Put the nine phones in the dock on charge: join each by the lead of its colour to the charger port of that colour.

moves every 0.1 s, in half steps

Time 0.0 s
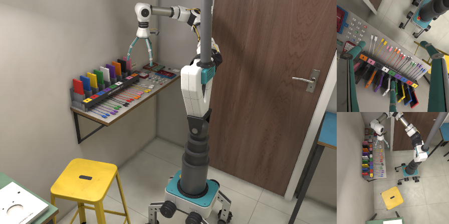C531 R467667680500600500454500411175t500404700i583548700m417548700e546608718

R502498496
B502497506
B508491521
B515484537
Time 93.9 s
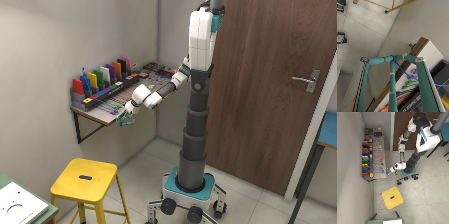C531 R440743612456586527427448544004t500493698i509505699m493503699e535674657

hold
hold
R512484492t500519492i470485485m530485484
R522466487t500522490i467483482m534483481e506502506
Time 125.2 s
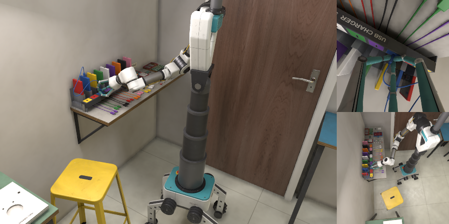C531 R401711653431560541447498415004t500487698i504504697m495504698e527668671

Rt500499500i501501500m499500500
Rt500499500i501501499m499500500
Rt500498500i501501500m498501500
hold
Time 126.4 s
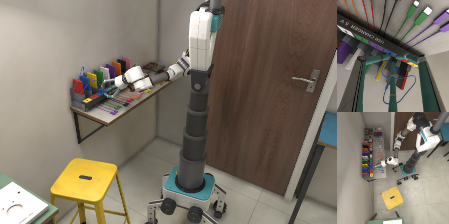C531 R413708644432561540447497415019t500484699i513508699m486508699e532670670

R570536424488510502500t500508497i490494496m511493496
R556542433484512502500t500501500i500499500m500499500
R541538447484514502500t500505499i494496498m506496498e525516465
R527530465486512502500t500515495i483489493m517490493
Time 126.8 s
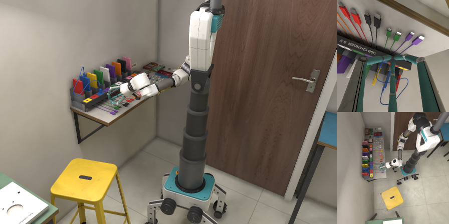C531 R422715633434563540441489420005t500490698i507504697m493504697e538674662

R514516480t500501500i499499500m501500500
Rt500494502i506504503m494504503
hold
hold
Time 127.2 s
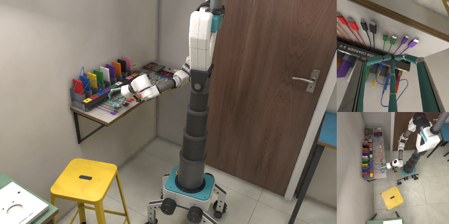C531 R423716632434564540440487421012t500487699i510506699m490506699e539675660

Rt500499501
R500498496502498500500
R496502484508496504500
R491506470516494508500
R485512454526490513500
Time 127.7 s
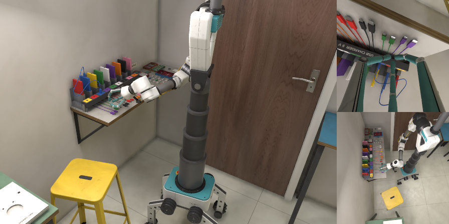C531 R423716631433563540441488420012t500487700i511506699m489506699e538675659

R479514445532488515500
R481514446530488515500
R483510454526490513500
R491506470516492508500
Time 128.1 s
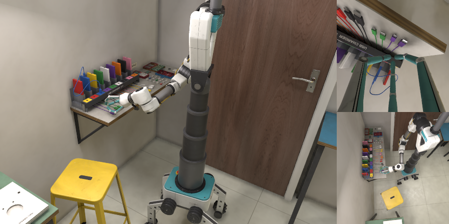C531 R419718622425548546447498415012t500487700i511506699m489506699e534675653

R496502484
hold
hold
hold
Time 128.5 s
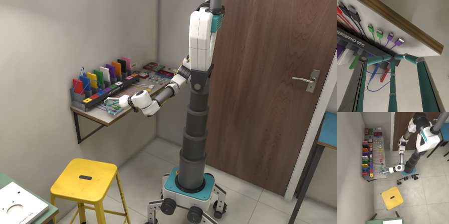C531 R418718620424546546449500414012t500487700i511506699m489506699e533675652

R502480498498502500500
R502462500494506498500
R502458504482518490500
R502470508468530481500
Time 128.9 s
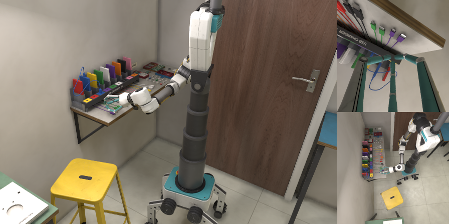C531 R418715621425547546447499415012t500487700i511506699m489506699e533675651

R502484510457542475500e481498446
R502494512449548471500
R500498514447552471500
R500500516445552469500
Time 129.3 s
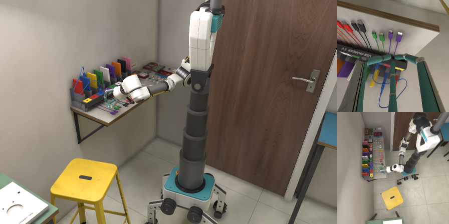C531 R419714623444568547428488432012t500487700i511506699m489506699e530675642

R502500516445552469500
R502500518445552469500
R502502520447552469500
R501504522447550469500
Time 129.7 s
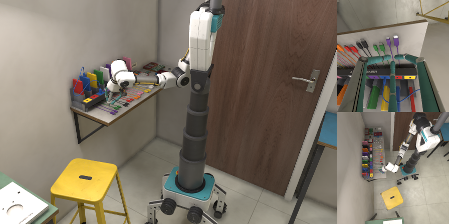C531 R421716626474592531407486466012t500487700i511506699m489506699e523672631

R503504522449548471500
R504504520453544473500
R504504516461536477500
R504502512470528483500e468484507
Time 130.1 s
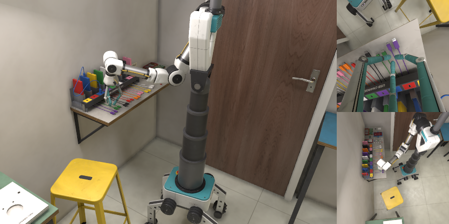C531 R423718628495600507400496495012t500487700i511506699m489506699e514667627

R504502506484518490500e480492516
hold
R502498500
R500498498500500500500
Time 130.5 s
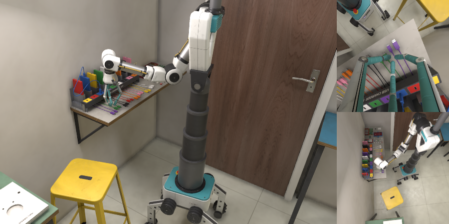C531 R424719629500600500400500503012t500487700i511506699m489506699e512666629

hold
hold
R502516500
R502534500500502502500
R502544500
